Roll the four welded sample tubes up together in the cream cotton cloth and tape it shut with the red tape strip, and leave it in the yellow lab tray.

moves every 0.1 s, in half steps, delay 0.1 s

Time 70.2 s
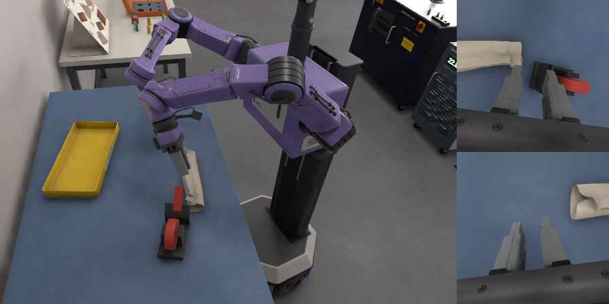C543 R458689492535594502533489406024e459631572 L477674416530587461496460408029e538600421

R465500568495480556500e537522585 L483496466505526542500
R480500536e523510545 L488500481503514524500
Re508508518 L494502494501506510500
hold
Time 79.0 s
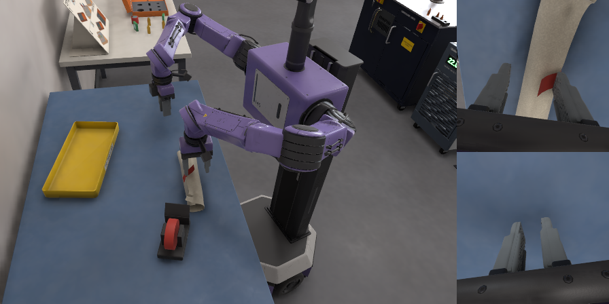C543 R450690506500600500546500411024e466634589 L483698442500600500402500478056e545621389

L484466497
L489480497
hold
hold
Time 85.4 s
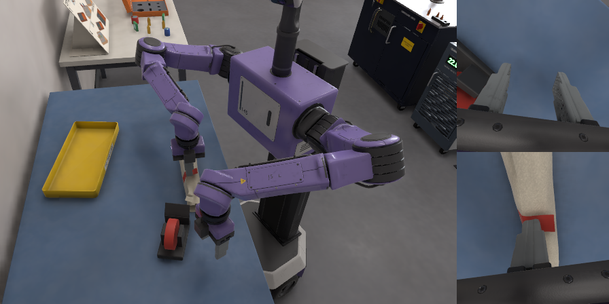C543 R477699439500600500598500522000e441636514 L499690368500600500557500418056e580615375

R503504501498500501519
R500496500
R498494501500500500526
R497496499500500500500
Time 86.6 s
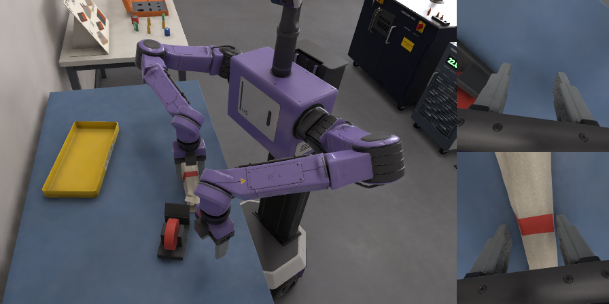C543 R478702439500600500598500522059e440637514 L499690369500600500557500418056e580615375

R504532501
R503534501e497522497
R503528501500500500495e497522497
R500520500
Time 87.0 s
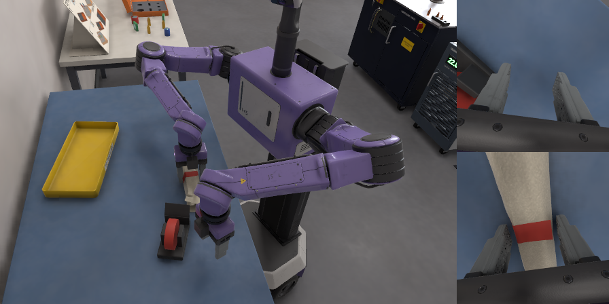C543 R479706439500600500598500522059e440639513 L499690369500600500557500418056e580615375

R498512501
R496506499500500500495
R494502500
R496500499500500500495
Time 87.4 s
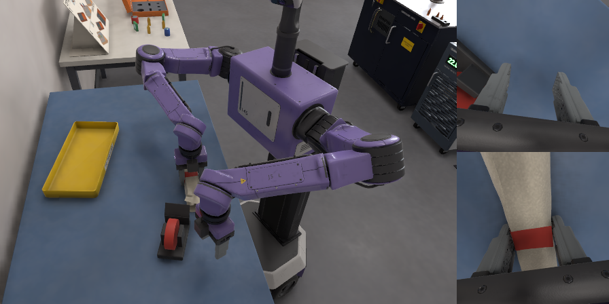C543 R479709439500600500598500522049e440642513 L499690368500600500557500418056e580615375

hold
R498498501500500500495
hold
R500498500500500500495
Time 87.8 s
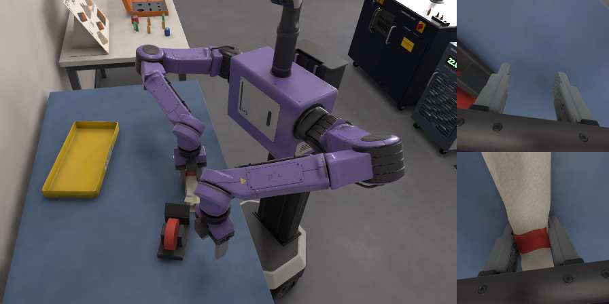C543 R479709439500600500598500522040e440642513 L499690369500600500557500418056e580615375

hold
R500500500500500500495
hold
hold
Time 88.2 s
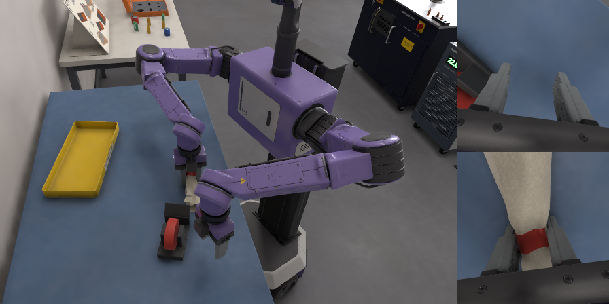C543 R478708439500600500598500522036e440641513 L499690369500600500557500418056e580615375

hold
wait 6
R500480500
R498456501
R480428504500502500505e500462521
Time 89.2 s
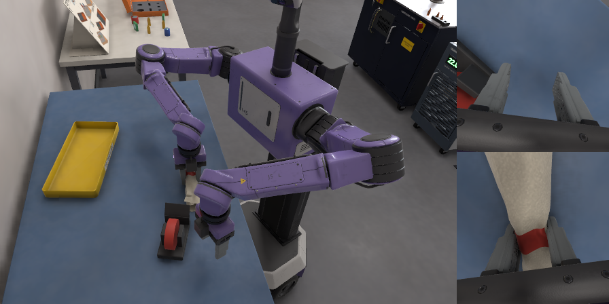C543 R478707439500600500598500522035e440641513 L499690368500600500557500418056e580615375

R459414511500502500505e496464535
R426424519500504500500
R399442526500506500500
R382468531500506500500
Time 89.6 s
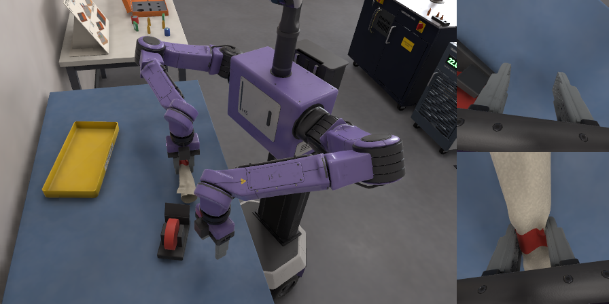C543 R472696441500600500598500521034e440636517 L499690368500600500557500418056e580615375

R372482532500508500500e486510561
R370492533501508502500e487518557
R370496535501508502500
R370498535501508502500
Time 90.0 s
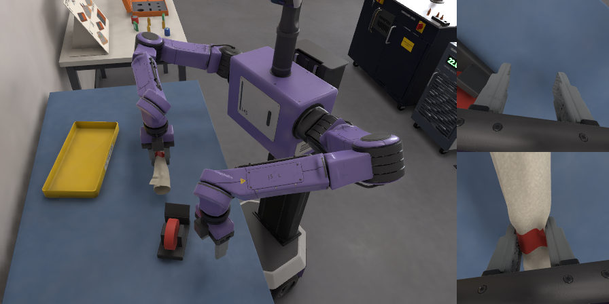C543 R452693445500600499599500517034e437637527 L499690368500600500557500418056e580615375

R369498535500508500500
R369498535500508500500e495518531
R369498535500508500500e495520525
R369498535501508502500e496518514
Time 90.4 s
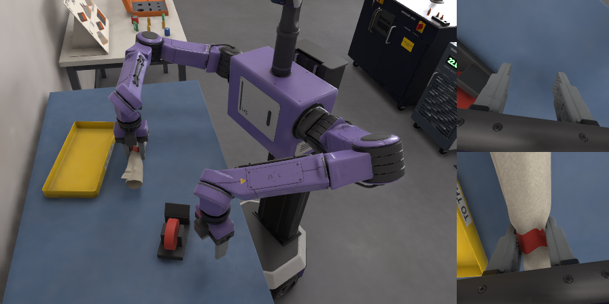C543 R432693450501600499599500513034e436639534 L499690369500600500557500418056e580615375

R368496533501508502500e497514505
R370496533501508502500e499516503
R370496535500508500500e498516492
R370498535500508500500e499512484
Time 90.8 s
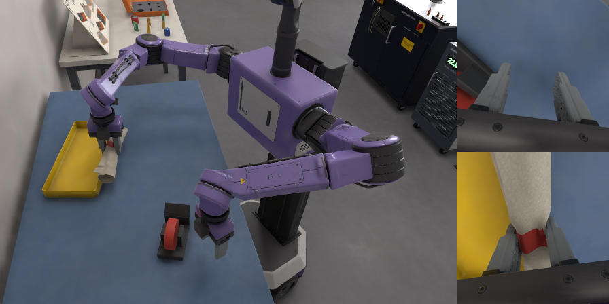C543 R411693455500600500600500508034e435642536 L499690368500600500557500418056e580615375

R374500534501508502500
R393502528501508502500
R419504522
R450502514501504502500
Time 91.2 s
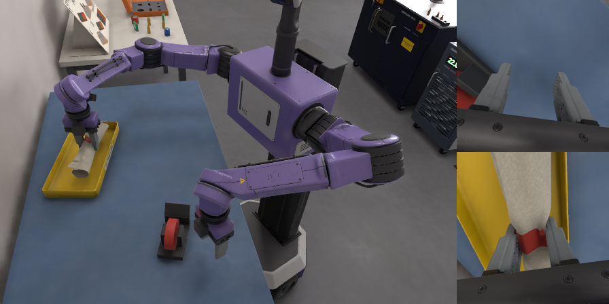C543 R392694460501600500600499504034e435644532 L498690369500600500557500418056e580615375

hold
R490498503
hold
hold
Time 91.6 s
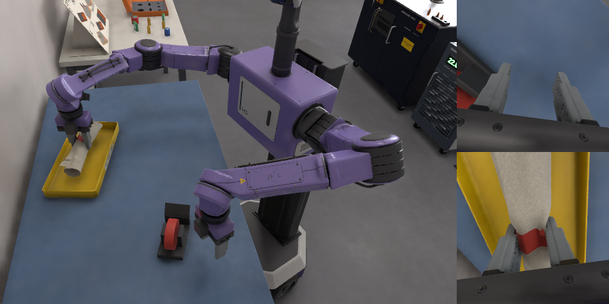C543 R388695461500600500600500503034e435645530 L498690369500600500557500418056e580615375

hold
R502496499
hold
R504494499
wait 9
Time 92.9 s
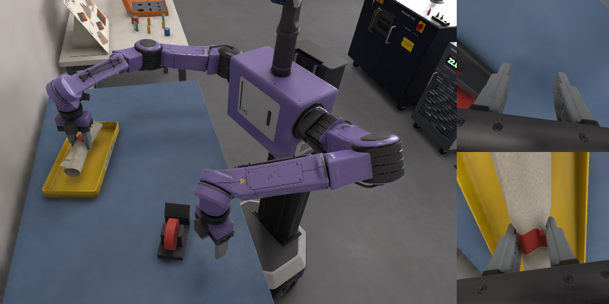C543 R388695461500600500600500503034e435644530 L498690368500600500557500418056e580615375

R500500500
R503520501
R503542501
R503558501
R501560502e497534503
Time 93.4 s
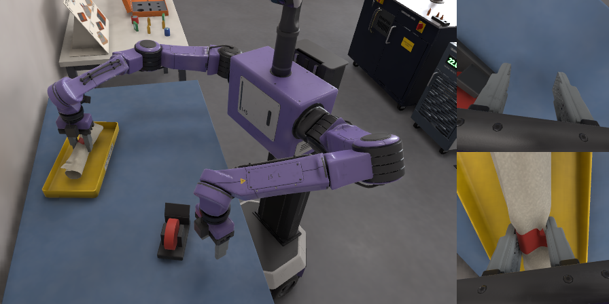C543 R388698461500600500600500503034e435645530 L499690368500600500557500418056e580615375

R500546500e498530501
R500532500e501520504
hold
hold
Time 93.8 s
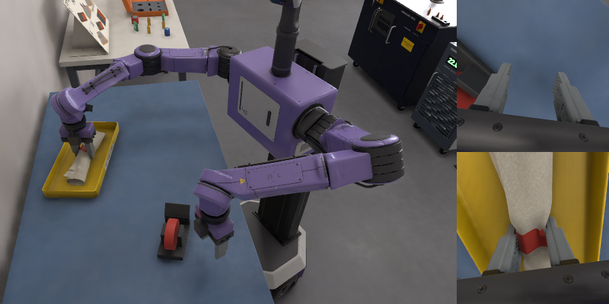C543 R388706461500600500600500503034e435650530 L499690369500600500557500418056e580615375

hold
hold
hold
hold
hold
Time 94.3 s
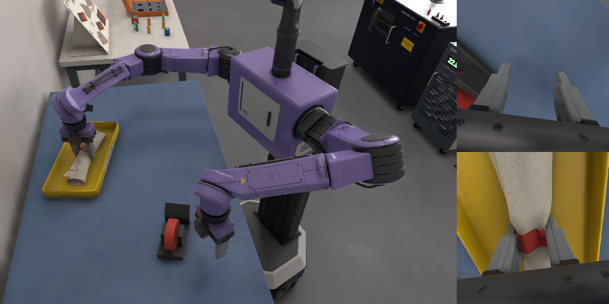C543 R388706461500600500600500503034e435650530 L499690369500600500557500418056e580615375

R500508500500500500524
hold
hold
hold
R501494502
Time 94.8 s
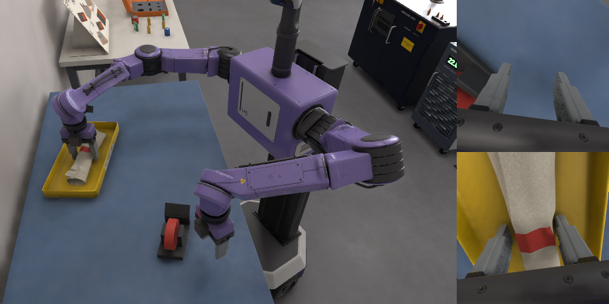C543 R388707461500600500600500503058e435650531 L499690369500600500557500418056e580615375

R501476502
R500450500
R500416500
R503388501
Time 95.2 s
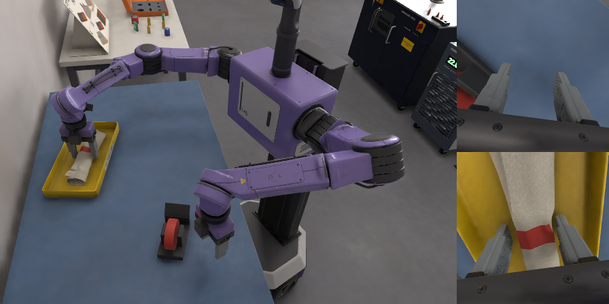C543 R388704461500600500600500503058e435649531 L499690369500600500557500418056e580615375

R508372504e508444498
R518368511e506448505
R537376524
R558394538500500500510
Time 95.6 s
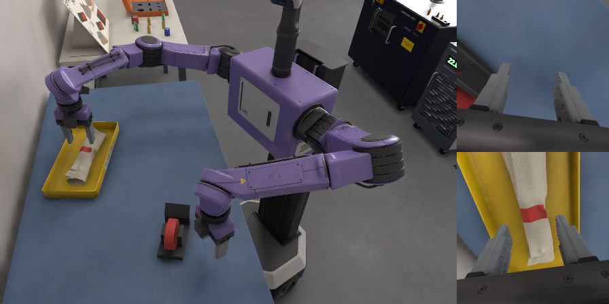C543 R389686461500600500600500503058e436641531 L499690368500600500557500418056e580615375

R583420556
R601446567499500498514
R611468574501500497500e516484610
R611482572501500497504e518496603
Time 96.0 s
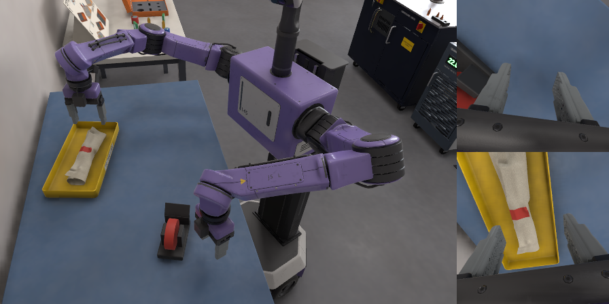C543 R399672468499600499600501503076e437634542 L499690368500600500557500418056e580615375

R597490562
R573496546
R547498529
hold
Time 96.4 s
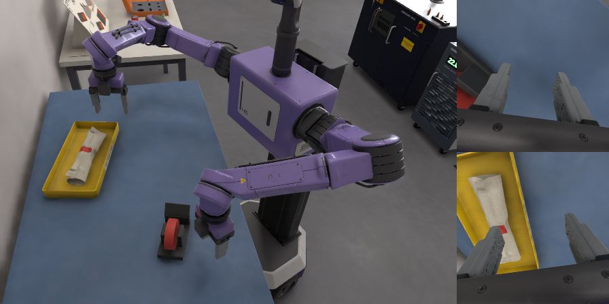C543 R414669478499600499600501503080e440633557 L499690369500600500557500418056e580615375

hold
hold
hold
hold
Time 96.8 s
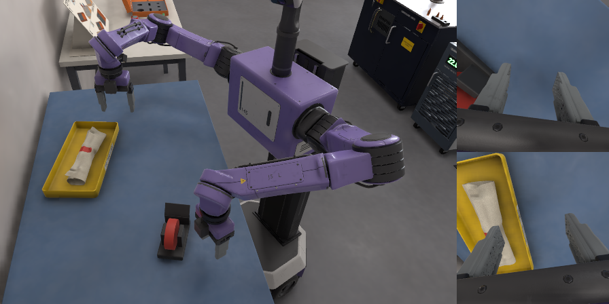C543 R417669480500600500600500503080e441633559 L499690368500600500557500418056e580615375

hold
hold
R498502501
hold
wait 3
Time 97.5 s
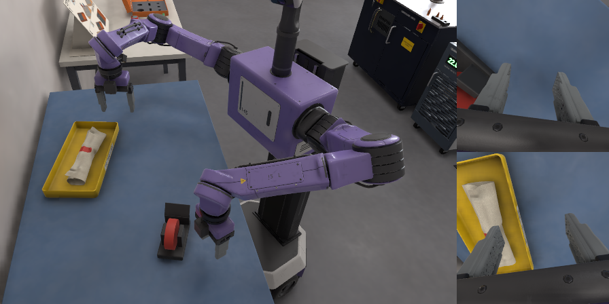C543 R417669480500600500600500503080e441633559 L499690369500600500557500418056e580615375

hold
hold
hold
hold
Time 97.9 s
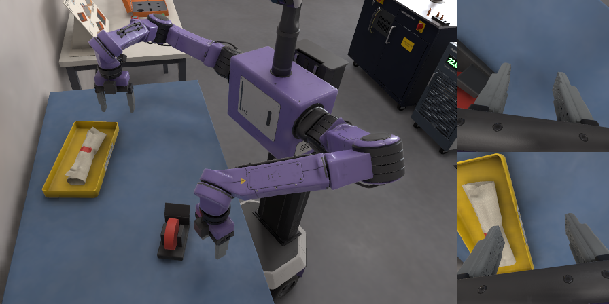C543 R417669480500600500600500503080e441633559 L499690369500600500557500418056e580615375

hold
hold
hold
hold
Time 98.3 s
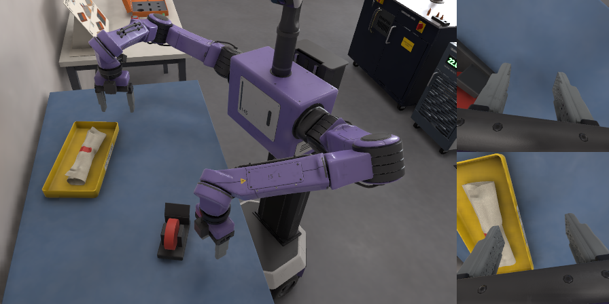C543 R417669480500600500600500503080e441633559 L499690369500600500557500418056e580615375

done
